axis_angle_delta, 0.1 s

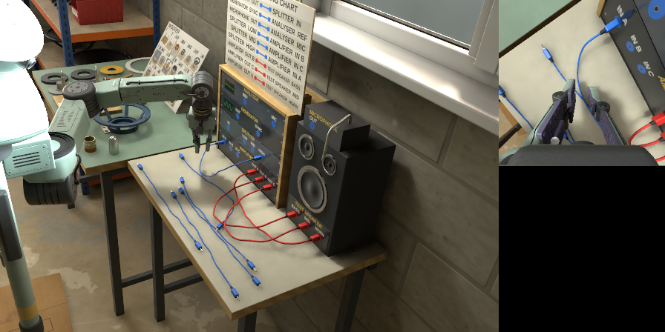R 753 222 102, 12 18 -98, 84 -55 0, 21. Base. Camera 69 -1115 954, 47 71 -52, 86 -51 7

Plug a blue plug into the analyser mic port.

position: -0.9 3.0 -1.2; rotation: 0.00 0.00 1.00 10.0
